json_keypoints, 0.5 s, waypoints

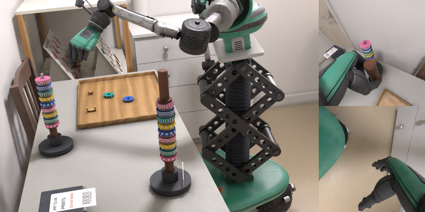R 7 -357 518, -69 16 -70, 60 -42 -68, 96, tips 15 -12 123, 21 106 124, 4 106 125, -13 107 122, -28 104 102. L 604 403 1032, 36 -18 -91, -45 -89 0, 11, tips 15 -27 124, 16 -60 125, 7 -45 63, -10 -43 56, -22 -41 51. Base. Camera 243 1763 1460, 5 -91 -41, -100 -2 -7
{"right": {"points": [90.4, -376.0, 602.6, -27.5, -332.7, 558.0, 41.7, -381.2, 478.6], "thumb": [15.0, -12.1, 123.1], "index": [21.1, 105.7, 124.2], "middle": [4.0, 106.3, 125.3], "ring": [-12.5, 106.7, 121.6], "little": [-28.1, 104.4, 102.2]}, "left": {"points": [560.2, 425.3, 1141.5, 596.9, 389.6, 1031.8, 610.8, 417.4, 1031.8], "thumb": [15.4, -26.6, 124.2], "index": [16.0, -60.3, 125.5], "middle": [6.7, -45.1, 62.9], "ring": [-9.8, -43.0, 55.8], "little": [-21.7, -41.2, 50.8]}, "base": [0.0, 0.0, 0.000]}

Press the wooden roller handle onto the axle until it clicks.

{"right": {"points": [90.4, -376.1, 602.4, -27.5, -332.7, 557.9, 41.7, -381.2, 478.5], "thumb": [14.9, -12.0, 123.1], "index": [21.1, 105.6, 124.3], "ring": [-12.6, 106.7, 121.6]}, "left": {"points": [596.4, 544.5, 1186.7, 640.2, 518.5, 1077.6, 647.0, 537.3, 1077.7], "thumb": [19.2, -60.8, 110.3], "index": [21.9, -27.7, 108.7], "middle": [6.7, -44.5, 63.1], "ring": [-10.2, -42.4, 56.0], "little": [-21.4, -41.2, 50.7]}, "base": [-0.1, 0.0, 0.000]}
